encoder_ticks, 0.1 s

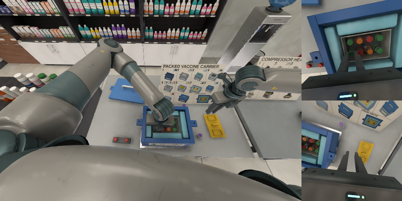R joints 102 57 -117 135 -98 74 -122, 430 -279 179, 0 0 -100, 32 -95 0, 23. L joints 82 7 -114 134 68 -80 -41, 306 6 86, 0 4 -100, 15 -99 -4, 20. Torso joints 763. Base. Camera 123 10 694, 52 10 -85, 18 -98 0
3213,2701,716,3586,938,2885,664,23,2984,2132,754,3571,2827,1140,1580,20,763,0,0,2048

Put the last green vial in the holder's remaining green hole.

3212,2701,716,3586,938,2885,664,23,2982,2132,752,3570,2823,1141,1579,11,763,0,0,2048
